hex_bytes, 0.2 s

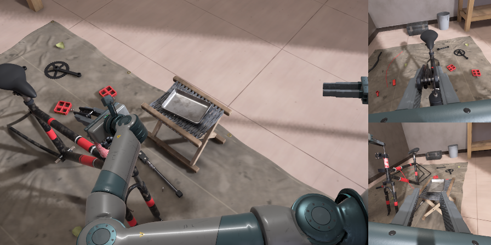R 534 1009 878, -94 26 23, 31 33 89, 45. L -314 922 692, -69 46 55, 62 0 78, 28. Camera 1596, 1 81 58, 100 -1 0

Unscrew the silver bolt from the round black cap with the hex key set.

800800804800800800A667E280B7FC7E28FE802FFF
